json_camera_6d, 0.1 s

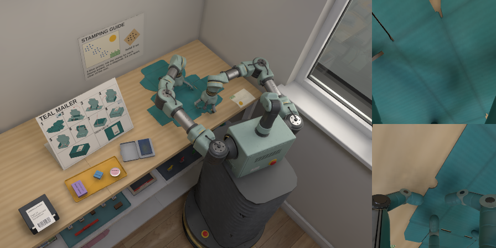R 109 -92 1959, -18 53 83, -63 -71 32, 40, tips 0 -28 133, 24 14 132, -24 14 132. L -69 -192 2044, -10 60 79, -65 -65 40, 142, tips 0 109 127, 97 -55 128, -96 -55 128. Base. Camera 2360, 11 -60 -79
{"right": {"position": [0.109, -0.092, 1.959], "rotation": [-0.757, 0.468, -0.457, -0.630, -0.710, 0.317], "gripper": 0.040, "thumb": [0.000, -0.028, 0.133], "index": [0.024, 0.014, 0.132], "middle": [-0.024, 0.014, 0.132]}, "left": {"position": [-0.069, -0.192, 2.044], "rotation": [-0.755, 0.471, -0.456, -0.647, -0.647, 0.404], "gripper": 0.142, "thumb": [0.000, 0.109, 0.127], "index": [0.097, -0.055, 0.128], "middle": [-0.096, -0.055, 0.128]}, "base": [0.000, 0.000, 0.000]}

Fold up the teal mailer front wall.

{"right": {"position": [0.107, -0.083, 1.972], "rotation": [-0.757, 0.469, -0.456, -0.630, -0.708, 0.318], "gripper": 0.040, "thumb": [0.000, -0.028, 0.132], "index": [0.025, 0.014, 0.132], "middle": [-0.024, 0.014, 0.132]}, "left": {"position": [-0.068, -0.174, 2.059], "rotation": [-0.755, 0.469, -0.458, -0.648, -0.638, 0.416], "gripper": 0.142, "thumb": [0.000, 0.107, 0.129], "index": [0.089, -0.055, 0.133], "middle": [-0.092, -0.054, 0.131]}, "base": [0.000, 0.000, 0.000]}
